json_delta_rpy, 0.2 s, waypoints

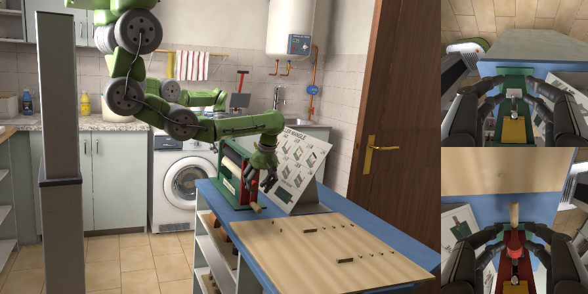R 515 -159 109, 3 26 -96, -99 14 1, 34, tips 18 -26 147, 18 25 147, -18 25 147, -18 -24 146. L 575 282 131, -4 -33 -94, 99 -13 0, 33, tips 19 25 146, 18 -24 146, -18 -25 146, -18 25 147. Base. Camera -117 -1154 524, 42 88 -23, 91 -42 6

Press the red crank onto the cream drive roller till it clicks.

{"right": {"position": {"x": -2.3, "y": -21.5, "z": 17.3}, "rotation": {"roll": -1.1, "pitch": -0.2, "yaw": 0.0}, "grip": 0.36, "thumb": {"thumb_x": 0.0, "thumb_y": -7.0, "thumb_z": 0.0}, "index": {"index_x": 0.0, "index_y": 8.0, "index_z": 0.0}, "middle": {"middle_x": 0.0, "middle_y": 8.0, "middle_z": 0.0}, "ring": {"ring_x": 0.0, "ring_y": -9.0, "ring_z": 1.0}}, "left": {"position": {"x": 3.7, "y": 29.6, "z": 26.7}, "rotation": {"roll": 3.0, "pitch": -0.2, "yaw": 0.0}, "grip": 0.32, "thumb": {"thumb_x": 0.0, "thumb_y": 2.5, "thumb_z": 0.5}, "index": {"index_x": 0.0, "index_y": -3.9, "index_z": -0.3}, "middle": {"middle_x": 0.0, "middle_y": -3.7, "middle_z": 0.0}, "ring": {"ring_x": 0.0, "ring_y": 3.6, "ring_z": -0.1}}, "base": {"forward": 0.0, "left": 0.2, "turn_left": 0.0}}
